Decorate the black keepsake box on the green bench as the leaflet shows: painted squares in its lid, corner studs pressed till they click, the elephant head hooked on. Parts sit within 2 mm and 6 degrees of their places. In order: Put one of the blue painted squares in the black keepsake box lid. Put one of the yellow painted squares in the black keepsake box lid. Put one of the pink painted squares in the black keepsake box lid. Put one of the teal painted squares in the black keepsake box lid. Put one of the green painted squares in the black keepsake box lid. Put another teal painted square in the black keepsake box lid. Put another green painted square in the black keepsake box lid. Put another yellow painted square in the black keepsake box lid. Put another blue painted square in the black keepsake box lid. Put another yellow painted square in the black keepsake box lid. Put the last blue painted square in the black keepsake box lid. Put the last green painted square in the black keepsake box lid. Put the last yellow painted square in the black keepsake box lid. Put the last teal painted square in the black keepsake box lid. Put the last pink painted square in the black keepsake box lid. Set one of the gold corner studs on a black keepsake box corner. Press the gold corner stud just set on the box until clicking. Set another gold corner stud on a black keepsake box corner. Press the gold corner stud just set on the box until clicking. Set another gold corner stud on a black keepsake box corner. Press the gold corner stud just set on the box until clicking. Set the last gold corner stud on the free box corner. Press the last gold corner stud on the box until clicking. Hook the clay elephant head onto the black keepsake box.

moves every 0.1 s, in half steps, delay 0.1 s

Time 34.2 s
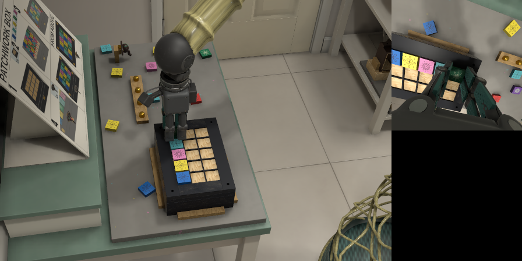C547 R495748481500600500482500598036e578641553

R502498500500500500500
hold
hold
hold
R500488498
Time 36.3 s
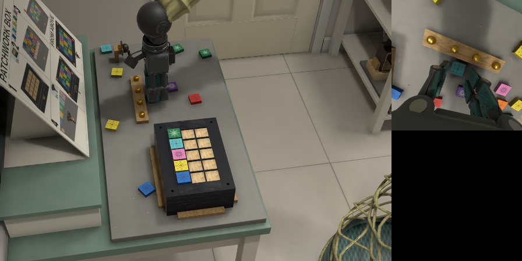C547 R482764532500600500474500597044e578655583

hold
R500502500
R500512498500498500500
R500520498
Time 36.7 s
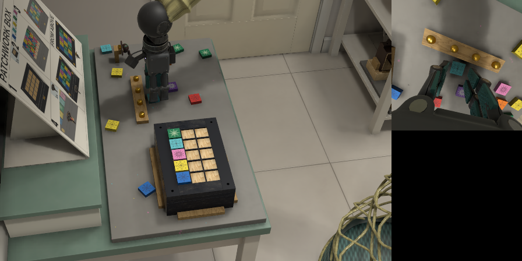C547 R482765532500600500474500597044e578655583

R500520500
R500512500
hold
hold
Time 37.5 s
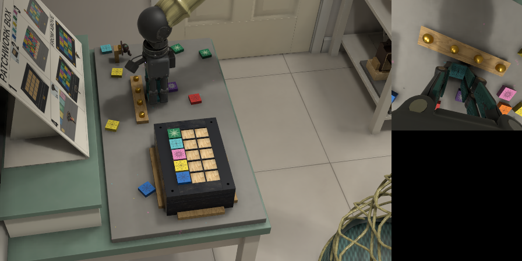C547 R482768532500600500474500596029e577656583

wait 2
R500488498500500500497
R500472498
R504444492e516476503
R509422479500502500500e522466499
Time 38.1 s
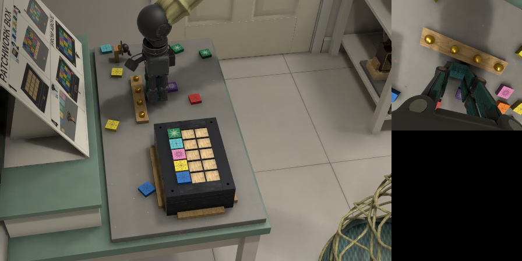C547 R482765532500600500474500596030e578655583

R517420453
R526432426500502500500
R535456406500504500500
R538474398e503470450
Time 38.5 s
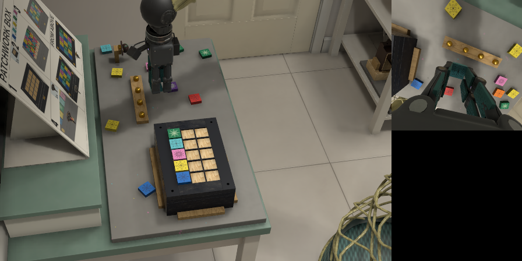C547 R485749522499600500475500597030e582646579

R540484396500502500500e499476448
R540486394500504498500e499478444
R540486394e499478440
R540486394498502500500e501480440
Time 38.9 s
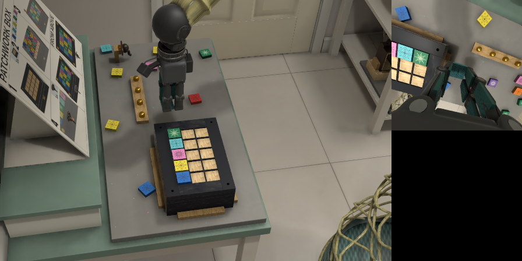C547 R494745500500600500478500597030e582640567

R540486394498502500500e501480438
R540484394500504500500e502482436
R538484394
R540488396500502500500
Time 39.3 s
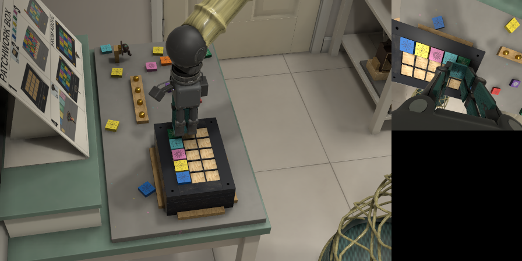C547 R502742477499600500480500598030e583635553

R538494398498502500500
R535504406498504500500e499498440
R526522430
R516536459
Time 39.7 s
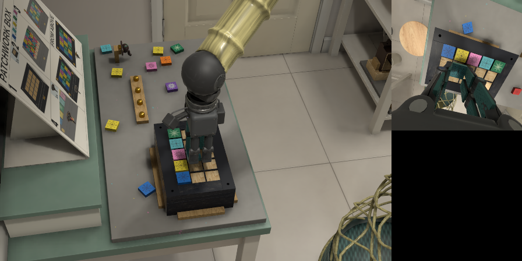C547 R511741455499600500482500598030e583633538

R505534484
R502522496
R500512500
R500508502
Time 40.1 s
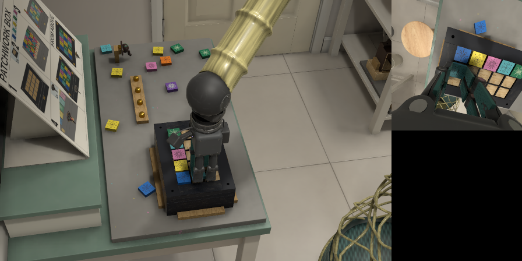C547 R513747450500600500482500598030e581635533

R500506500
R500502500
hold
hold
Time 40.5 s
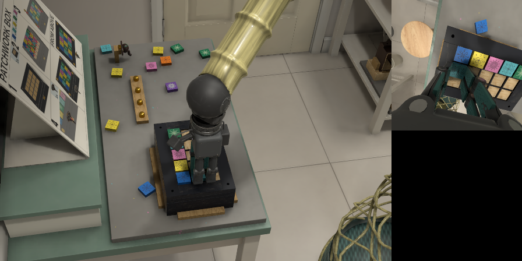C547 R513748450499600500482500598030e581636533

R500500500500500500510
R500500500500500500507
hold
hold
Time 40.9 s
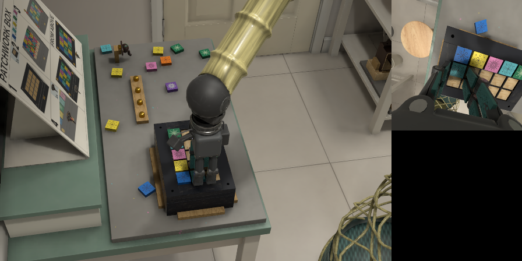C547 R513748450499600500482500598037e581636533

hold
hold
R502488500
R502474504500500500507
R502462528500498500500
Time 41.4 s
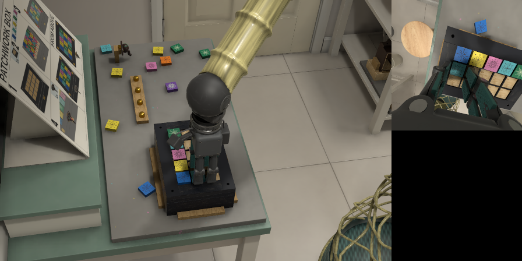C547 R513746450499600500482500598039e582635533

R501460558500496500500e515482557
R501478588500496500500e516486577
R502502606500494498500e515492583
R504516610500494498500e515496585
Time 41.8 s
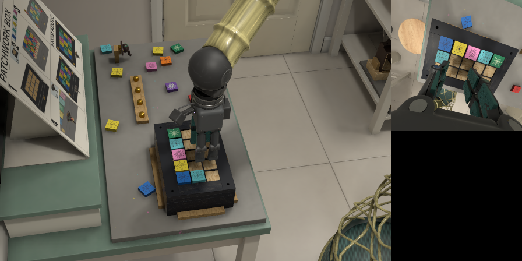C547 R513741464499600500480500598044e585632543

R502518612500496500500e517498585
R504518612502496500500e519502583
R504516612502494500500e521504581
R502518610500494500500e520506579
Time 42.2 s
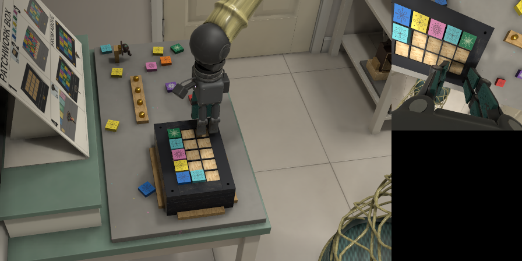C547 R514745491499600500475500597044e590632566

R502518610500496500500e522508579
R504516610502496500500e524510577
R504516610502494500500e526512575
R504518608502494500500e528516575
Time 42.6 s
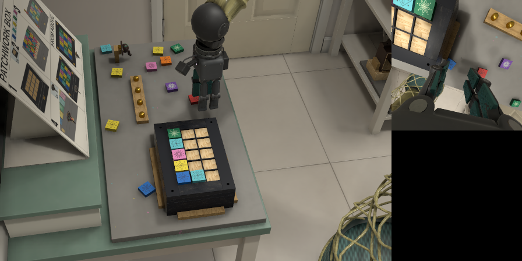C547 R514749512499600500472500596044e594633580

R502518610500496500500
R502518612500496500500
R504518610502494500500e530520568
R504518608502494498500e530524568
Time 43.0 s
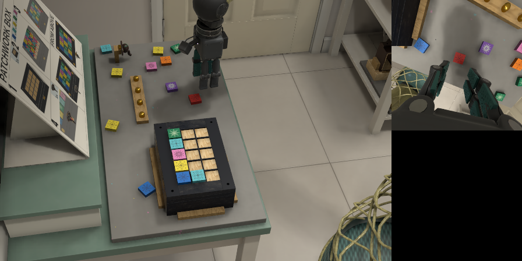C547 R515753539499600499467500595044e602638600

R502518608502494498500e532524566
R502518612502496500500e534526564
R504518610502496500500e535526560
R504520604502496500500e533526554
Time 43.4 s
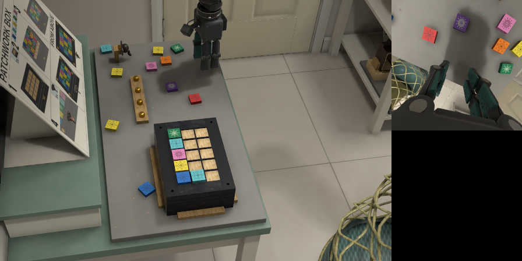C547 R516757560500600500465500594044e608642611

R501522594500496500500e529526548
R500526570e516524535
R500528544e505518520
R501520520e500510508
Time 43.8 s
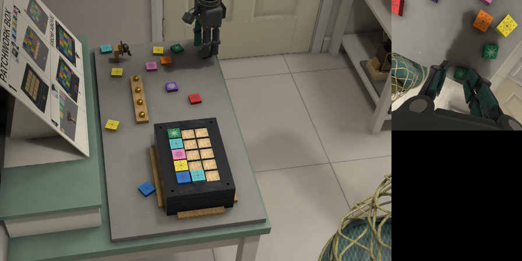C547 R516762578500600499462501593044e614648622

hold
hold
hold
hold
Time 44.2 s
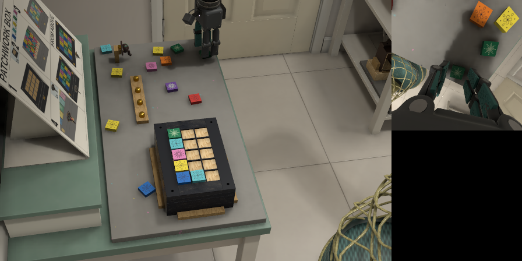C547 R516764580500600499462500593044e614650623

hold
hold
R500498498
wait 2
R500510500
R498520500
R498520500
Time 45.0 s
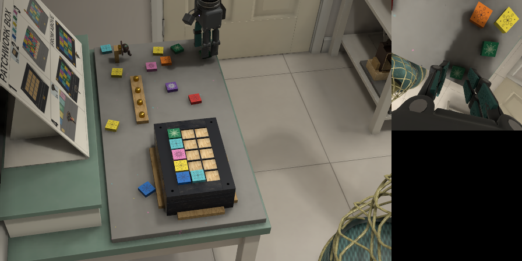C547 R516764580500600500462500593044e613650623

R500512500
R502504500
hold
R500500500500500500483
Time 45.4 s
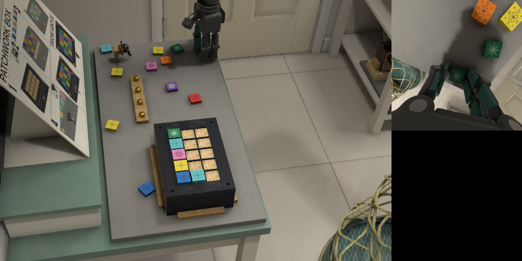C547 R516767580500600500462500593044e612651623

hold
hold
hold
hold
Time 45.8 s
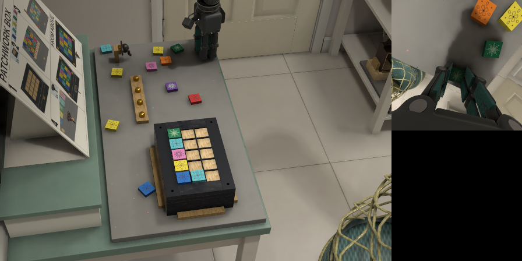C547 R516767580500600499462500593030e612651623

R500500498500500500496
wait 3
R500488500
R500476494
R498464468e501482486
R497462438502502500500e488476471
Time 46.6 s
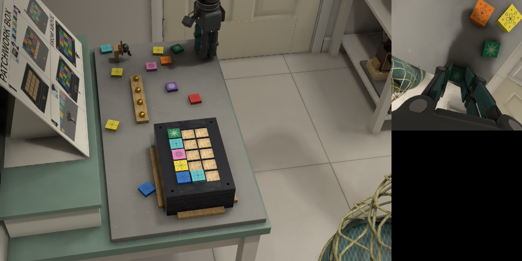C547 R516765580500600499462501593030e613650622

R495466412502504500500e477470455
R494472398500506500500e469470446
R494478396500506500500e467472442
R494480396500506500500e467476440
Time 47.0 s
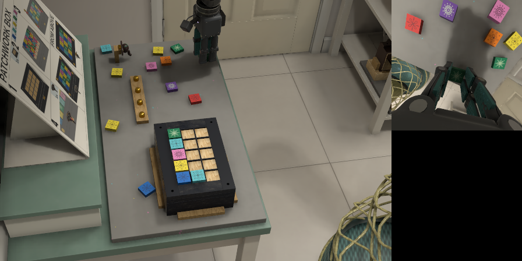C547 R515757560499600500466499594030e607642610

R494480394498506500500e467478440
R494478396498504500500e468478438
R494478394498504500500e468480436
R492480396500506500500e470484434
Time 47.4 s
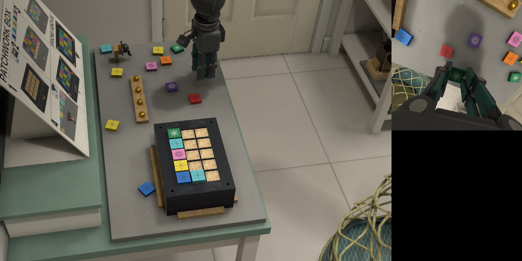C547 R513753538500600500469500595030e599637596

R492480394500506500500e470484432
R494480394498504500500e472484429
R494478394498504500500e474486429
R494480396500506500500e476490429
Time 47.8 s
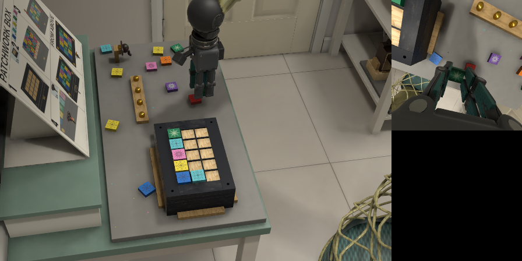C547 R512749515500600500473500596030e593634580

R494480396500506500500e476492427
R494480394498506500500e478492427
R492480396e480494425
R494480396500504500500e482498425
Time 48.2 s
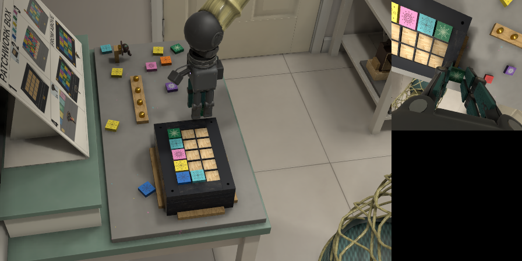C547 R511745495500600500477500597030e589633568

R494480396500506500500e482500425
R494482396500506502500e484500425
R494490400498504502500
R495502406498504500500
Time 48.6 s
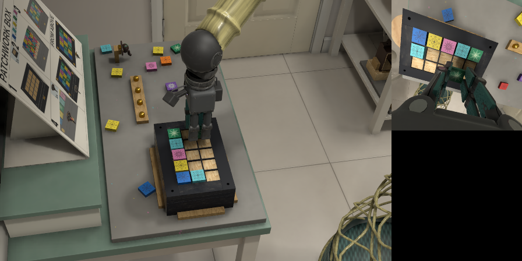C547 R509741470500600501481499598030e584633547

R494520434
R498534462
R499530486
R500522498
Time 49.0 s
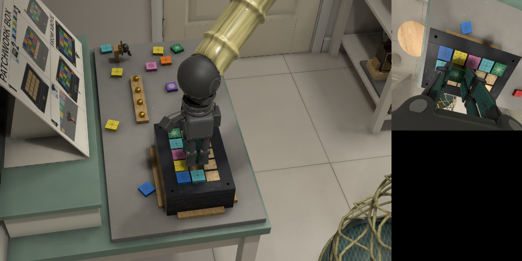C547 R508745458500600500482500598030e581636538

R500512500
R500508500
R500504500
Re498504504
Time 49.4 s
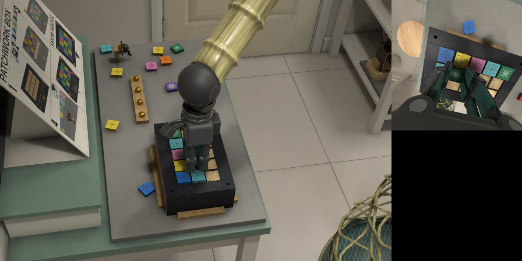C547 R508748457500600500482500598030e580637538

hold
hold
hold
hold
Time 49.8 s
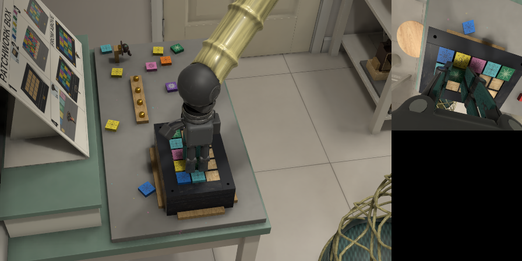C547 R508748457500600500482500598030e580637538

R500500500500500500510
R500500500500500500507
hold
hold
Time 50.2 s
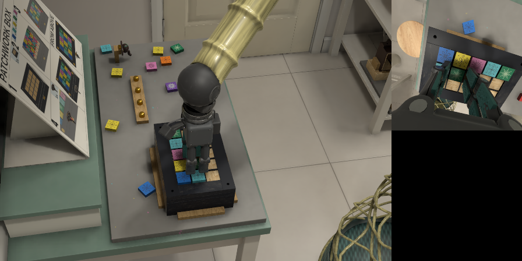C547 R508748458500600500482500598037e580637538

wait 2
R502488500
R496476504500502500507
R473474524500506500500
R449482547500512500500e491510523
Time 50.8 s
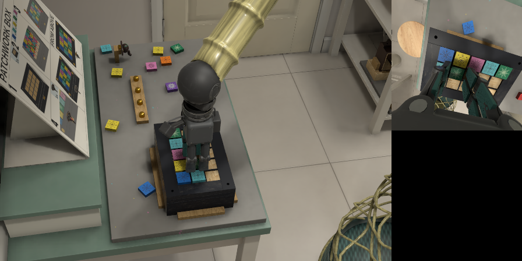C547 R507745458500600500483500599042e581636539

R429496564500516500500e481522527
R420504571500516500500e477530525
R418510571500516500500e475536521
R418510571502518502500e475538519
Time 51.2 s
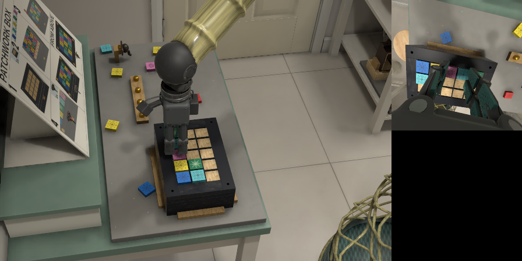C547 R492744472500600499494501600044e576642545

R418512573502518502500e473540518
R416510573500518502500
R418512573500518502500
R418514573500518502500
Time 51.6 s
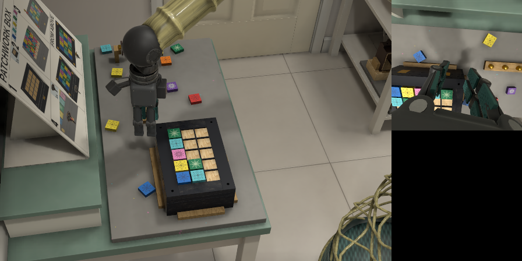C547 R476746486500600500506500600044e572649548

R424520566500516500500
R431530560500514500500e468558504
R452540541502510502500e476548503
R473542524502506502500
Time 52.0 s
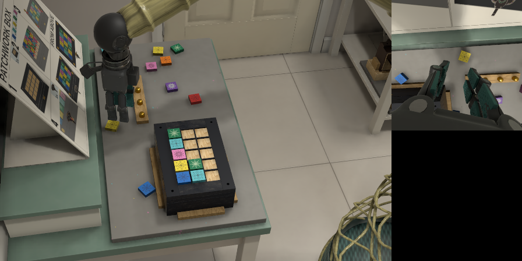C547 R460750500501600499518501598044e565661549

R492526506
R498508500
hold
hold
